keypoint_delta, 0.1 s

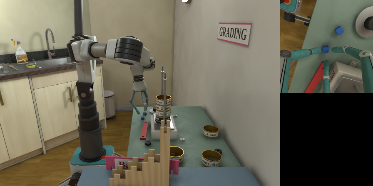R 5 523 1148, 9 100 -4, 98 -9 -15, 30, tips 0 -21 200, 19 11 200, -19 11 199. Base. Camera 569, -1 33 95, 100 2 0

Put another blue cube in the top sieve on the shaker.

R500514499504500500495501501t500500500i500500500m500500500 B500500500
